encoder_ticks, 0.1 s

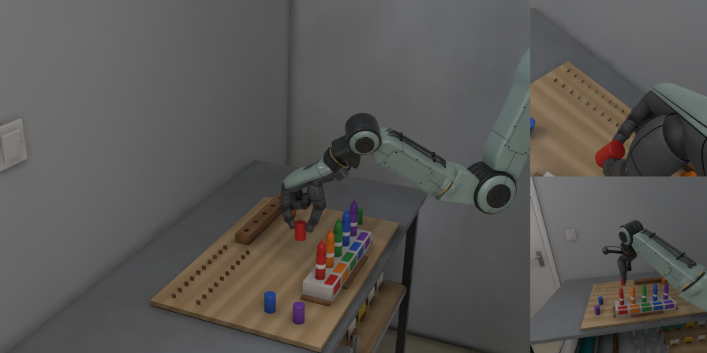R joints -48 13 110 -21 -91 30, 490 370 170, 1 0 -100, 98 20 1, 8, tips 20 37 148, 21 76 150, 8 52 78, -14 50 70. Torso joints 700. Base. Camera -293 1582 899, 54 -74 -39, -81 -59 0
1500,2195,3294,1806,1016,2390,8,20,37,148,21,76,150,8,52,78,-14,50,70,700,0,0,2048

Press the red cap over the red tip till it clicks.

1452,2194,3366,1781,929,2399,0,21,48,145,23,64,147,8,53,76,-14,50,68,700,0,0,2048
